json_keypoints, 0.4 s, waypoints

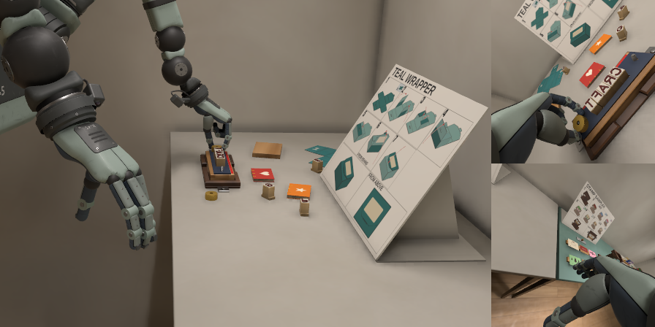R 483 -380 175, 0 0 -100, 94 -34 0, 81, tips 13 -10 103, 18 89 104, 3 90 105, -11 90 102. L 421 379 44, -1 0 -100, -96 -27 1, 4, tips 0 -28 104, 28 -52 105, 5 -37 59, -8 -35 52. Base. Camera 738 -972 461, -17 93 -31, 98 19 4
{"right": {"points": [483.6, -380.0, 295.1, 436.0, -362.5, 175.3, 530.4, -397.1, 174.9], "thumb": [12.5, -10.3, 103.3], "index": [17.8, 89.0, 104.3], "middle": [3.3, 89.6, 105.3], "ring": [-10.6, 89.9, 102.2]}, "left": {"points": [422.1, 379.7, 164.1, 409.7, 375.9, 44.2, 433.1, 382.5, 44.0], "thumb": [-0.1, -27.9, 104.1], "index": [27.5, -52.1, 105.2], "middle": [5.4, -37.4, 58.7], "ring": [-8.2, -34.8, 52.1]}, "base": [0.0, 0.0, 0.000]}

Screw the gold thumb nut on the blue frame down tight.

{"right": {"points": [483.6, -380.2, 295.1, 436.0, -362.6, 175.2, 530.5, -397.2, 174.9]}, "left": {"points": [422.1, 379.4, 163.7, 404.3, 374.0, 43.8, 438.5, 383.7, 43.6], "thumb": [15.4, -20.7, 104.2], "index": [12.4, -59.8, 105.1], "middle": [5.4, -37.4, 58.8], "ring": [-8.2, -34.8, 52.2]}}
